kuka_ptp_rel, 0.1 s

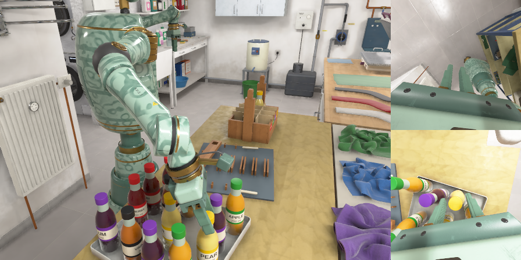R joints 85 122 -113 54 -68 65 -72, 20 -823 1017, 30 -16 -94, -44 -90 1, 46. L joints 88 78 -70 94 137 -131 65, 414 494 1160, 0 0 -100, 3 -100 0, 16. Torso joints 417. Base. Camera -180 -1239 1440, 35 84 -42, 92 -39 -2

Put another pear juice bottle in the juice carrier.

R: PTP_REL {A1 0.02, A2 -0.04, A3 -0.04, A4 -0.08, A5 0.01, A6 0.03, A7 -0.05}
R: GRIP(6.5)
